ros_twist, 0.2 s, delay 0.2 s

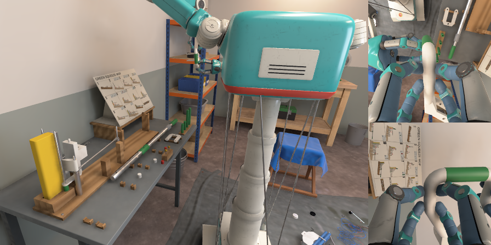R 312 326 435, 3 100 -2, 71 0 70, 22, tips 0 -17 122, 19 0 122, 0 18 122, -18 0 123. L 314 343 526, -3 -5 -100, -69 73 -1, 22, tips 0 17 122, 18 0 122, 0 -18 122, -17 0 122. Base. Camera -920 296 584, 93 7 -37, 9 -99 4

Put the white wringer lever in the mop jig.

right_twist: {linear: {x: 0.000, y: 0.000, z: 0.000}, angular: {x: 0.00, y: 0.00, z: 0.00}}
right_gripper: {position: 0.032}
right_thumb: {thumb_x: 0.000, thumb_y: -0.026, thumb_z: -0.001}
right_index: {index_x: 0.026, index_y: 0.000, index_z: 0.000}
right_middle: {middle_x: 0.000, middle_y: 0.026, middle_z: 0.000}
right_ring: {ring_x: -0.027, ring_y: 0.000, ring_z: 0.000}
left_twist: {linear: {x: 0.000, y: 0.000, z: 0.000}, angular: {x: 0.00, y: 0.00, z: 0.00}}
left_gripper: {position: 0.007}
left_thumb: {thumb_x: 0.000, thumb_y: 0.000, thumb_z: 0.000}
left_index: {index_x: 0.000, index_y: 0.000, index_z: 0.000}
left_middle: {middle_x: 0.000, middle_y: 0.000, middle_z: 0.000}
left_ring: {ring_x: 0.000, ring_y: 0.000, ring_z: 0.000}
cmd_vel: {linear: {x: 0.000, y: 0.000}, angular: {z: 0.00}}
